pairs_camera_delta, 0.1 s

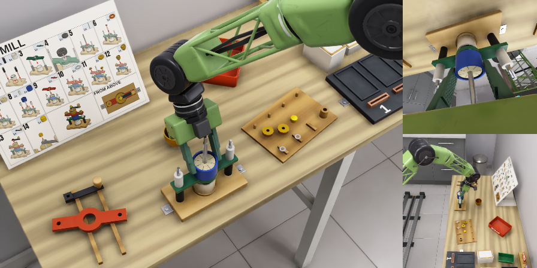R 8 67 1196, 22 83 51, 84 -43 34, 56. Base. Camera 1099, 1 -61 -79

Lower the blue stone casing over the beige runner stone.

rotation rx=+0.0 ry=+0.0 rz=+0.0 grip=+10 | base forward=+0 left=+0 turn_left=+0.0
